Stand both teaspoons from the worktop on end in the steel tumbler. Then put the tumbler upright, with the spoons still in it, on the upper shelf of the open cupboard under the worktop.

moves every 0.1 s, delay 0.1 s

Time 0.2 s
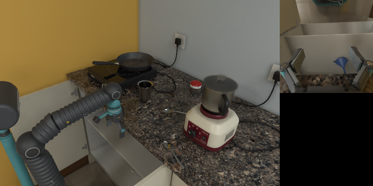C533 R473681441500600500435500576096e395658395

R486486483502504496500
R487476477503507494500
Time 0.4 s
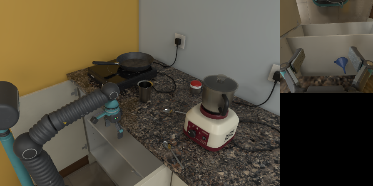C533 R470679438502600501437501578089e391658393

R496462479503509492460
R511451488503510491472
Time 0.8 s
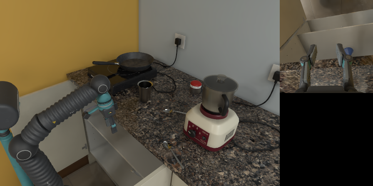C533 R474660432516599505450503586045e393658396

R549465512501515490500
R556478517501516490500
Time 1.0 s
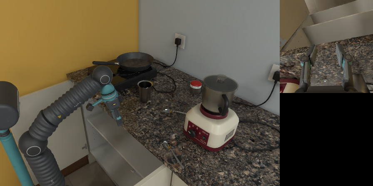C533 R483652434523597504460505591045e402657400

R560491521501517490500
R561500523501517489500
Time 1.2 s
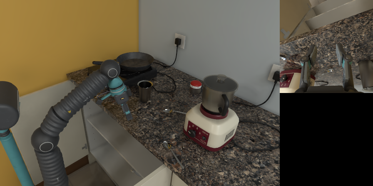C533 R495649439530595502472507596045e412657405

R562504525501516489500
R561504526502516489500
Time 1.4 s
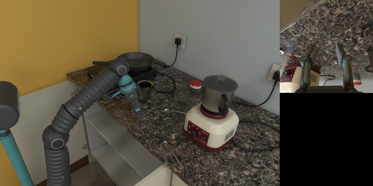C533 R508650444537593499484508598045e421658410

R559504526503516490500
R555501524504515491500
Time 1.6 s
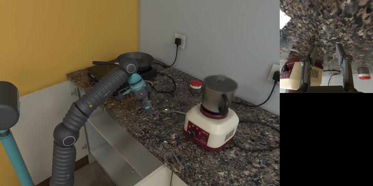C533 R520650449543590496497506600045e430660416

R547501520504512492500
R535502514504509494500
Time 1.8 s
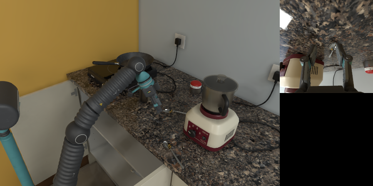C533 R528650453546588495504504600045e436662419

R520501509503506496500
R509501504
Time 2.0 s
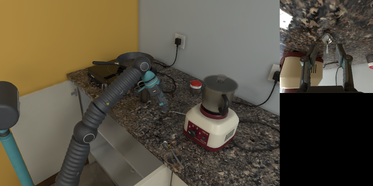C533 R535651456549587494511500599045e444666424

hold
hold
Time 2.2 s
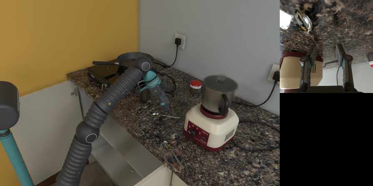C533 R535651456550587494512500599045e445666424

R499500499
R492500494502499501500
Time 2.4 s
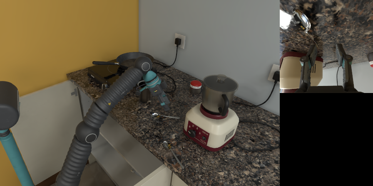C533 R535651456550586494512500599045e444666424

R482501488505498503500
R470502481509496504500
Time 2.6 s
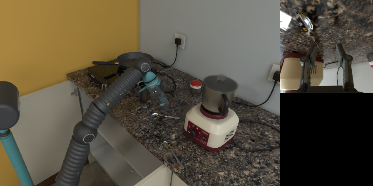C533 R532651454548588498510497599045e439663420

R465505479511495505500
R473509484508496504500
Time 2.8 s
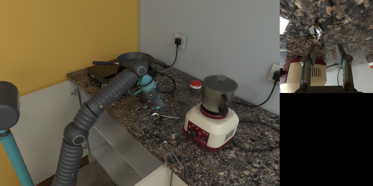C533 R524652449545589506507490599045e429660413

R488513493504498502500
R497514498
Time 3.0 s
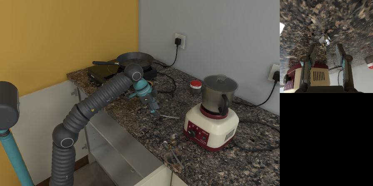C533 R522655447543590510505486599045e424658410

R498510499
R500506500500500501500
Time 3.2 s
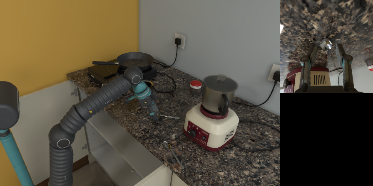C533 R521657447543589510505486599045e422658409

hold
hold
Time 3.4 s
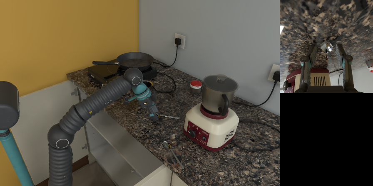C533 R521658447543590510505486599045e422658409

R500500500500500500460
R500500500500500500460
R500500500500500500460
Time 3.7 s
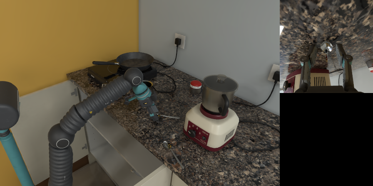C533 R521658447543590510505486599045e422658409

hold
R500500500500500500463
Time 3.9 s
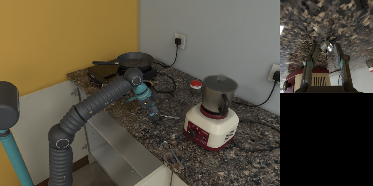C533 R521658447543590510505486599028e422658409

hold
hold
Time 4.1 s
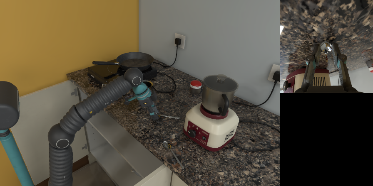C533 R521658447543590510505486599027e422658409

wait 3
R500493500
R500485501499499499500
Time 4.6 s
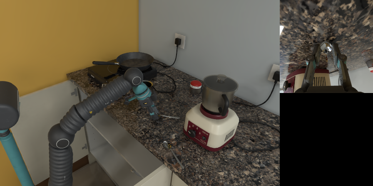C533 R521658447543590510505486599027e422658409

R499479503494492497500
R498477506489484494500
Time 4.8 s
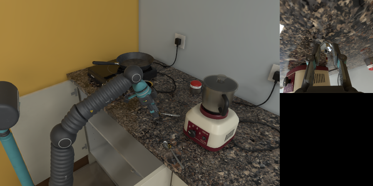C533 R521652447544589509501490599027e425659410

R497477509483477492500
R496478510479472490500
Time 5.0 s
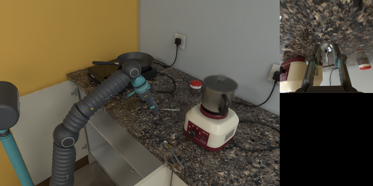C533 R520647449548587507484501599027e426659412

R496480512477470490500
R495480512476469490500
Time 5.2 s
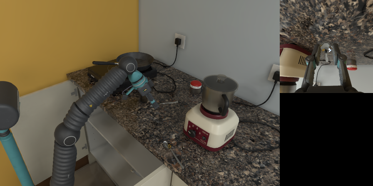C533 R520644451552585504468515594027e426659413

R495480513476470490500
R495479514476470490500
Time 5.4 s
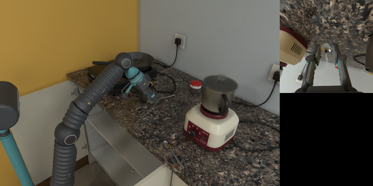C533 R518639454559580501447538576027e426659415

R495479515475470490500
R495478516475470490500
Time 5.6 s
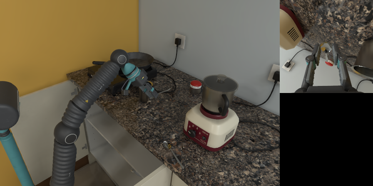C533 R517635457565576501436554554027e425659416

R494477517475471489500
R494476518474471489500
